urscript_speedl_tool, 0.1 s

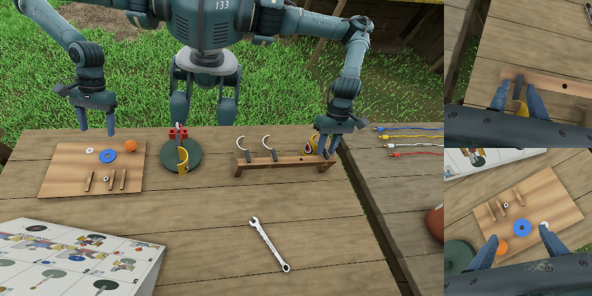R -327 529 386, -8 88 -46, -98 1 18, 74. L 406 559 373, 4 88 -47, -100 0 -9, 32. Base. Camera 1462, 8 84 54, 100 -10 0

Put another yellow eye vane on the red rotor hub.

speedl(in_tool([0.000, 0.000, 0.000, 0.00, 0.00, 0.00]), a=5) # right
rq_move(84) # right
speedl(in_tool([0.004, -0.001, -0.006, 0.00, 0.00, 0.00]), a=5) # left
rq_move(255) # left
set_base([0.000, 0.000, 0.00])
